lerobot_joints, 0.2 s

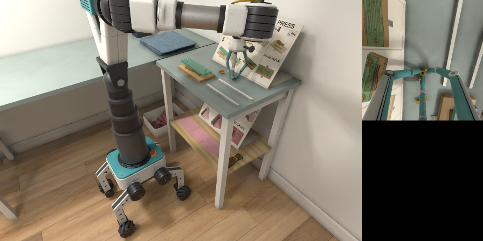R joints 88 50 -101 114 81 -78 -88, 543 -207 811, 0 0 -100, -89 46 0, 13, tips 0 -13 199, 11 7 199, -11 7 199. Torso joints 326. Base. Camera -246 -922 1382, 41 65 -63, 82 -57 -5
{"j1.pos": 88.3, "j2.pos": 50.0, "j3.pos": -101.1, "j4.pos": 114.0, "j5.pos": 80.9, "j6.pos": -78.1, "j7.pos": -87.5, "grip.pos": 8, "thumb_x.pos": 0.0, "thumb_y.pos": -13.0, "thumb_z.pos": 199.0, "index_x.pos": 11.2, "index_y.pos": 7.2, "index_z.pos": 199.0, "middle_x.pos": -11.0, "middle_y.pos": 6.9, "middle_z.pos": 198.9, "t1.pos": 325.8, "forward.pos": 0.0, "left.pos": 0.0, "turn_left.pos": 0.0}

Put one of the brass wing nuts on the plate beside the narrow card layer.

{"j1.pos": 89.0, "j2.pos": 50.1, "j3.pos": -100.7, "j4.pos": 114.4, "j5.pos": 81.5, "j6.pos": -78.7, "j7.pos": -87.4, "grip.pos": 0, "thumb_x.pos": 0.0, "thumb_y.pos": -3.0, "thumb_z.pos": 195.6, "index_x.pos": 0.0, "index_y.pos": -0.6, "index_z.pos": 194.5, "middle_x.pos": 0.0, "middle_y.pos": -0.3, "middle_z.pos": 194.4, "t1.pos": 325.8, "forward.pos": 0.0, "left.pos": 0.2, "turn_left.pos": 0.0}
